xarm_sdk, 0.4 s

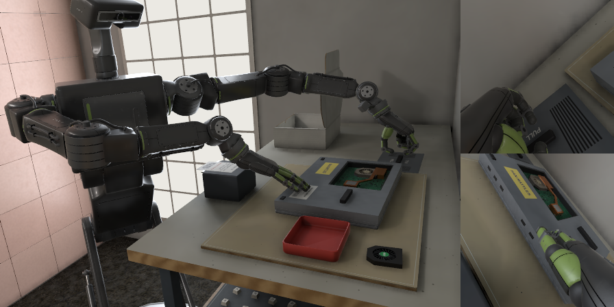R 360 309 883, 1 4 -100, 40 92 5, 30, tips 55 104 74, 27 143 97, 5 154 101, -17 144 97, -39 121 88. L 328 804 889, 1 0 -100, -85 -52 0, 14, tips 18 -27 106, 18 -68 108, 6 -44 71, -10 -41 63, -22 -40 56. Base. Camera 1193 -136 1290, -88 37 -29, 41 91 -8
right.set_servo_cartesian([360.1, 309.3, 883.4, 177.4, -0.4, 156.4])
right.set_gripper_position(262)
right.move_thumb(55.3, 103.7, 74.4)
right.move_index(26.5, 142.9, 97.2)
right.move_middle(4.7, 153.8, 101.2)
right.move_ring(-17.2, 144.3, 97.4)
right.move_little(-39.2, 121.1, 87.7)
left.set_servo_cartesian([328.3, 804.4, 889.1, -179.7, -0.5, -58.4])
left.set_gripper_position(127)
left.move_thumb(17.7, -26.8, 106.5)
left.move_index(17.5, -67.9, 107.6)
left.move_middle(6.2, -44.2, 71.5)
left.move_ring(-10.1, -40.8, 63.0)
left.move_little(-22.1, -40.3, 56.2)
base.move(0.0, 0.0, 0.0)

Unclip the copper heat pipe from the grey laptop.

right.set_servo_cartesian([358.1, 304.5, 872.8, 181.2, -0.5, 156.3])
right.set_gripper_position(129)
right.move_middle(6.5, 128.5, 122.2)
right.move_ring(-17.3, 144.3, 97.4)
right.move_little(-40.0, 122.5, 85.5)
left.set_servo_cartesian([328.5, 804.8, 897.7, -179.8, -0.6, -58.4])
left.set_gripper_position(122)
left.move_thumb(17.7, -26.6, 106.0)
left.move_index(17.6, -67.3, 107.5)
left.move_middle(6.2, -43.7, 74.3)
left.move_ring(-10.0, -39.8, 65.7)
left.move_little(-21.4, -38.7, 59.3)
